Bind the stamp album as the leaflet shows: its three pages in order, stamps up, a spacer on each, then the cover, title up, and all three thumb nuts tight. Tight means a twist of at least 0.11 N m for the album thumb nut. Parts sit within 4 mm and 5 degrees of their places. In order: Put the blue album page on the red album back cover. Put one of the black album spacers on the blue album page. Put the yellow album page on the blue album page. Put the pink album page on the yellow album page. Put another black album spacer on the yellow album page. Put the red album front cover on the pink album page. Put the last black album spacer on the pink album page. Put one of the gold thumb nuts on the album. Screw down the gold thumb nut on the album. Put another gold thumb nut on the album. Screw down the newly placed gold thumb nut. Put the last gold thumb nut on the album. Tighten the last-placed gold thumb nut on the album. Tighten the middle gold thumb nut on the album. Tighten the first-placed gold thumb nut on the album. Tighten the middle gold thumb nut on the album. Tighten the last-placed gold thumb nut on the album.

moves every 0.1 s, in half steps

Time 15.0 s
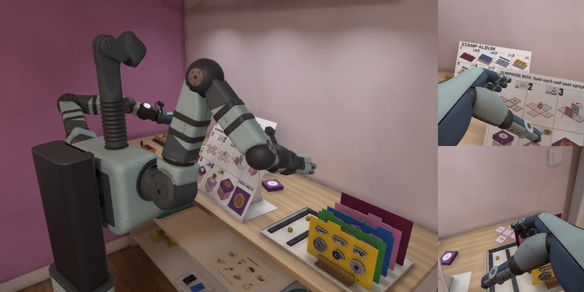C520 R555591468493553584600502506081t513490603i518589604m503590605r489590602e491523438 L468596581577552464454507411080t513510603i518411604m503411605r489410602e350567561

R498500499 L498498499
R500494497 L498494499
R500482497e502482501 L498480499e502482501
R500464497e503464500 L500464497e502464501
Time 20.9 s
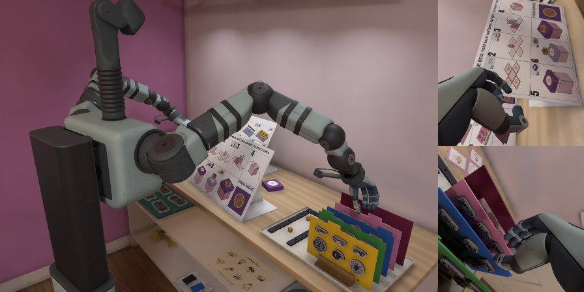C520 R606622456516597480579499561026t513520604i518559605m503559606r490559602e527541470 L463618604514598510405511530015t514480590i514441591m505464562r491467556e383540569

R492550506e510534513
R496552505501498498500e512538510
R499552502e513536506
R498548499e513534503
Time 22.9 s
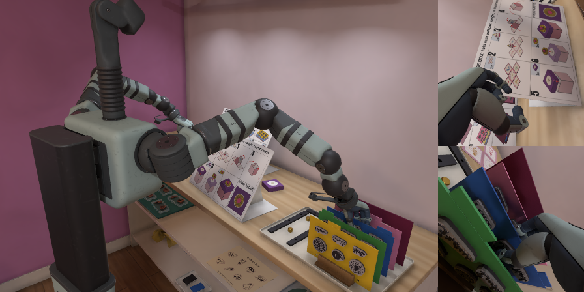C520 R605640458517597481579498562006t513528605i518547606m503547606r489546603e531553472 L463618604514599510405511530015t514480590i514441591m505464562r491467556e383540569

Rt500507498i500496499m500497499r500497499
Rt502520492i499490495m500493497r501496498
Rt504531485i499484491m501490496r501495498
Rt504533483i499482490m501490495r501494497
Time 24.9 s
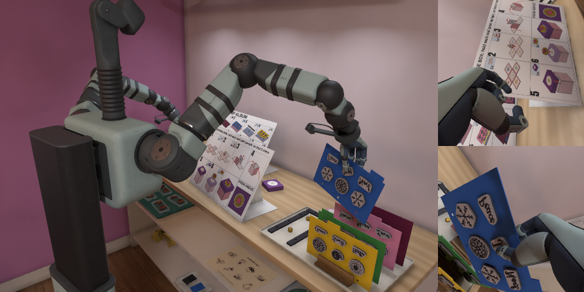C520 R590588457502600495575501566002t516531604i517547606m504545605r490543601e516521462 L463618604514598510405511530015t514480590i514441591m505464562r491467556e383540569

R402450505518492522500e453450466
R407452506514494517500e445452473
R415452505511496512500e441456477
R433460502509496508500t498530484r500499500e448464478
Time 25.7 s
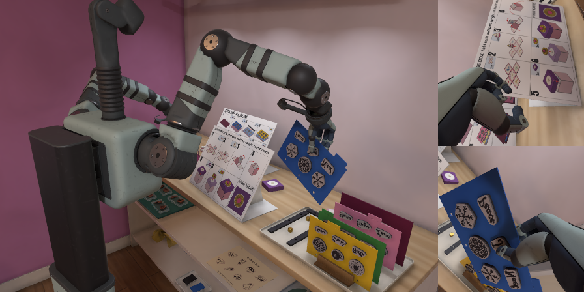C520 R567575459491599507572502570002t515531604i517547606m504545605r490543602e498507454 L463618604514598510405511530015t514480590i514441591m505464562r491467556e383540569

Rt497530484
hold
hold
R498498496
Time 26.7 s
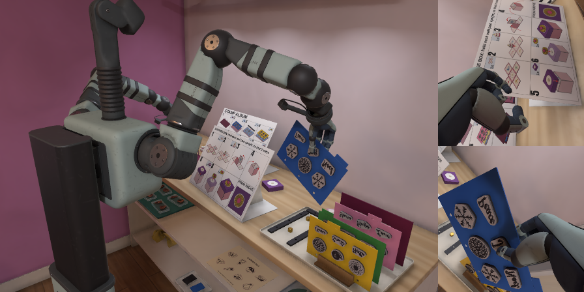C520 R567575459490599507572502570002t515531604i517547606m504545605r490543602e498507454 L463618605514598510405511530015t514480590i514441591m505464562r491467556e383540570

Rt496530484i498479489 B506521493
B508528491
B510535489
B511541487
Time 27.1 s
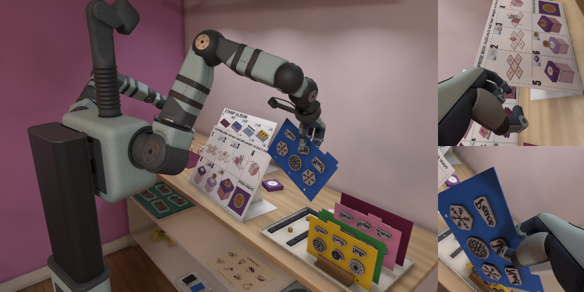C520 R560575465491599507574502568003t514530604i519546605m503545606r490545602e491507462 L460618613514598510406511532015t514480590i514441591m505464562r491467556e379541581

Ri497481490m501489494r501496498 B513546485
B515551484
B516556482
B517560481
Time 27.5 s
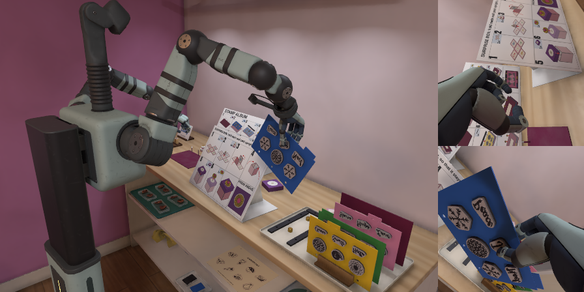C520 R548575476491599508577502564003t514530604i519545605m507545606r490545602e479507476 L455618629515598509408511537015t514480590i514441591m505464562r491467556e373540600

B518564479
B519566479
B520568478
B521569478
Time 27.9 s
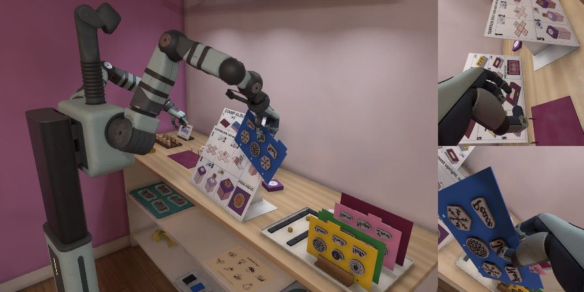C520 R533575492492599508580502559003t514530604i519545605m507545606r490545602e464507496 L449618650515598508410511542015t514480590i514441591m505464562r491467556e366540627

B521570477
B520569478
B519568478
B519566479
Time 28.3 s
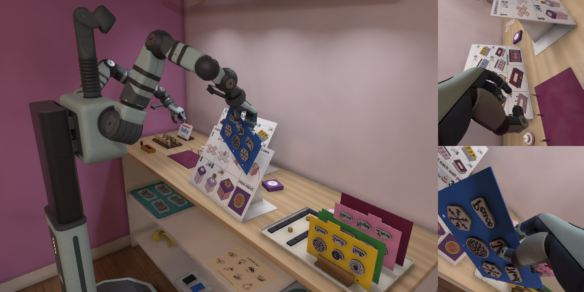C520 R518575510492599508584502554003t514530604i519545605m507545605r490545602e450507518 L445618673516599507413511548015t514480590i514441591m505464562r491467556e360540655

B519563480
B517559481
B516555482
Rt499531484i497482491 B515551483
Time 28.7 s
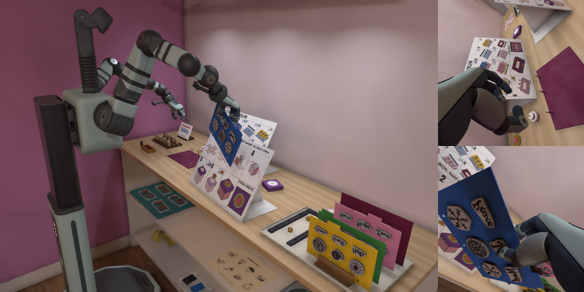C520 R506575526493599509587502549003t514530604i519545605m507545605r490545602e438507538 L442618693516599506416511553015t514480590i514441591m505464562r491467556e357540680

B513546485
B511540487
B509534490
B508527492
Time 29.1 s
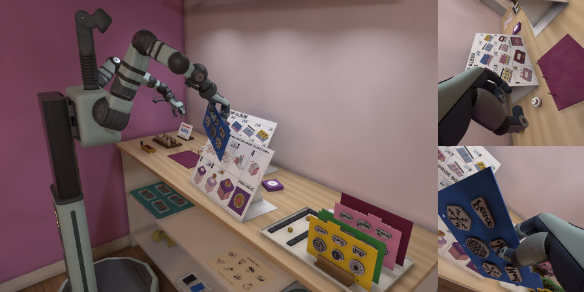C520 R498575538493599509589502546003t514530604i519545605m507545605r490545602e431507552 L441618707517598505418511556015t514480590i514441591m505464562r491467556e355540697

B506520494
B504512495
Rt499531483m497488493 B501506498
hold
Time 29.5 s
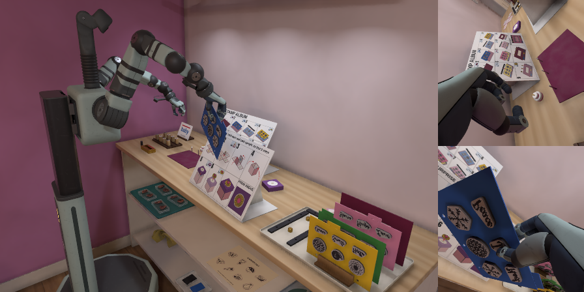C520 R496575542493599509590502544003t514530604i519545605m507545605r490545602e429507557 L441618712517599505419511557015t514480590i514441591m505464562r491467556e355540703

hold
hold
hold
hold
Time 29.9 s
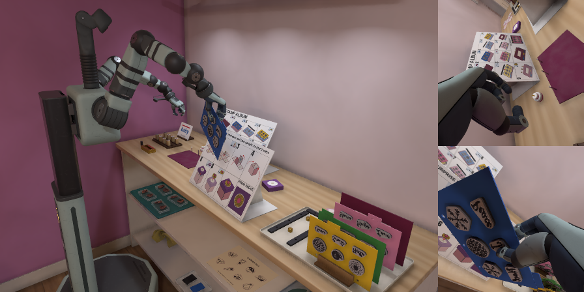C520 R496575541493599509590502544003t514529604i519545605m507545605r490545602e429507557 L441618711517598505419511557015t514480590i514441591m505464562r491467556e355540703

R494510515504502506500
R490524530510504513500
R485538548516508519500
R484548562521510523500
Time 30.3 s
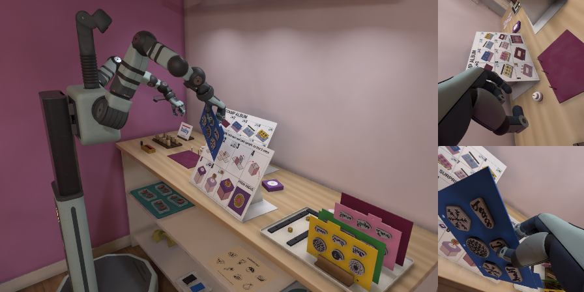C520 R494580547485598516591507542003t514529604i519545605m507545605r490545602e431508558 L441618712517598505419511557015t514480590i514441591m505464562r491467556e355540703

R479554574524510527500
R478556577523510529500t500532483i497484492m497487493
R475554578523512529500
R471554579523512529500m498488493
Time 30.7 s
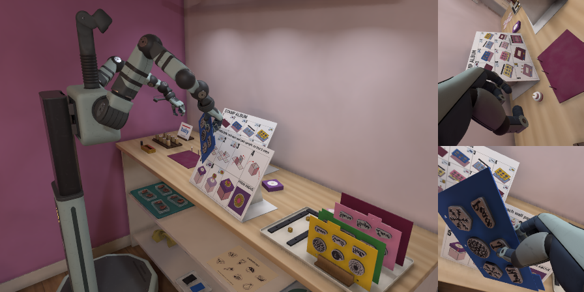C520 R490591564468589533591519537003t514529604i519545605m503544605r490544602e435511561 L441618712516599505419511557015t514480590i514441591m505464562r491467556e355540703

R467552584526512527500i497483491m501492496r500497499e528524522
R464550585523514529500
R461548588523514529500m499490494
R458548589523514529500e520518510
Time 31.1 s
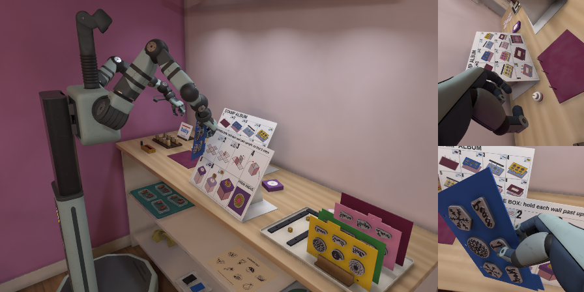C520 R482602583455573551589532532003t514530604i519545605m504545605r490544602e440516566 L441618712517598505419511557015t514480590i514441591m505464562r491467556e355540703

R456546590524516527500e518516503
R454544589522518526500m501493496e522520511
R452542588522518526500e525528525
R450542588522518526500
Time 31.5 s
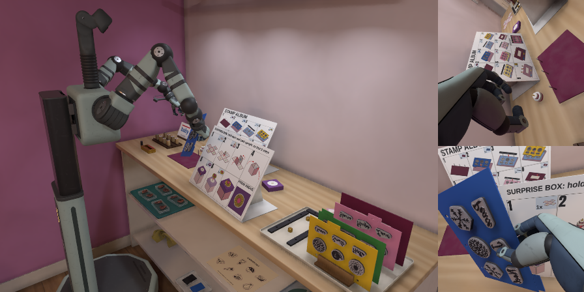C520 R473611603450554568585545527003t514530604i519545605m502545605r490544602e444520568 L441618712517598505419511557015t514480590i514441591m505464562r491467556e355540703

R450542588522520526500
R453542587520522525500
R455542581518522524500
R457542575518522524500
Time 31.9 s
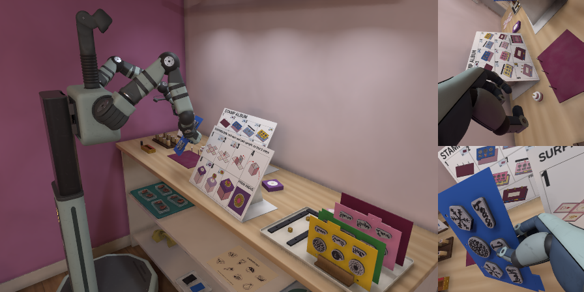C520 R463620622453534582579557522003t514530604i519545605m502545605r490544602e449528575 L441618712517598505419511557015t514480590i514441591m505464562r491467556e355540703

R462542569518526524500e521560545
R468540565519528523500
R469540561517528522500
R471538557515528523500
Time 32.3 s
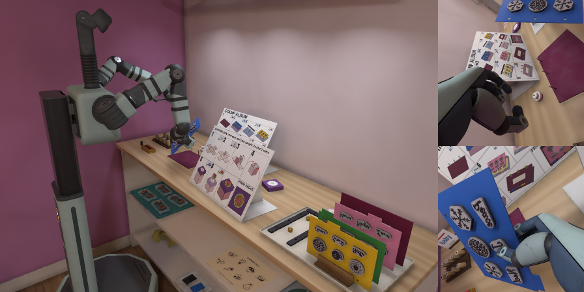C520 R456628637466515593572567516003t514530604i519545605m502545605r490544602e453541584 L441618712517598505419511557015t514480590i514441591m505464562r491467556e355540703

R473534552513528522500
R473530545513528522500
R476526540511530522500
R480524535510530523500
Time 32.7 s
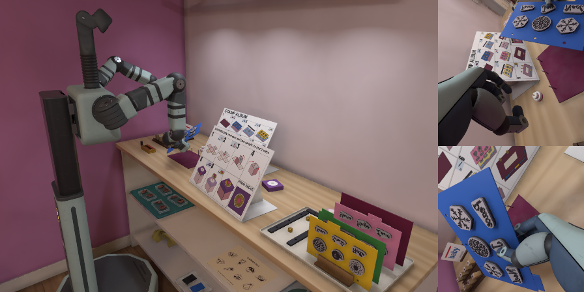C520 R452634646482504598564577509003t514530604i519545605m502545605r490544602e452550592 L441618712517598505419511557015t514480590i514441591m505464562r491467556e354540703

R480522533507530525500
R482520529505530526500
R484516528505530526500
R488514525503532525500
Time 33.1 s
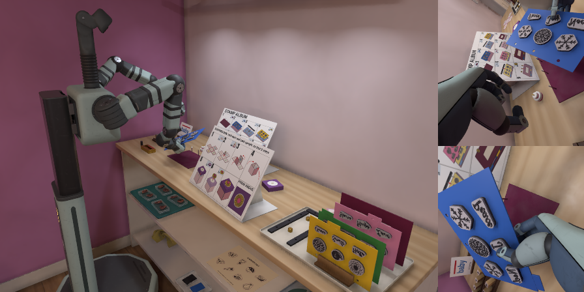C520 R448639655506496600548588500003t514530604i519545605m502545605r490544602e452552593 L441618712517598505419511557015t514480590i514441591m505464562r491467556e355540703

R491512522502530527500
R496508520500530526500 L500500496
R496506520500528528500t499532483i497482491m501492496 L502512501505508498500
R501502520499526530500 L503528508512518496500
